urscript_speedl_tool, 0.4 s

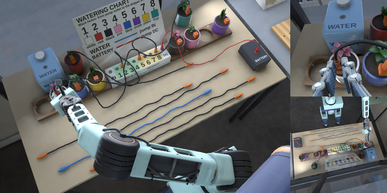R -384 1043 468, -49 69 53, 73 0 68, 13. Base. Camera 1200, -1 92 40, 100 1 0

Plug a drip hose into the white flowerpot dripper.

speedl(in_tool([-0.008, 0.001, 0.006, 0.00, 0.00, 0.00]), a=5)
rq_move(242)
set_base([0.000, 0.000, 0.000])
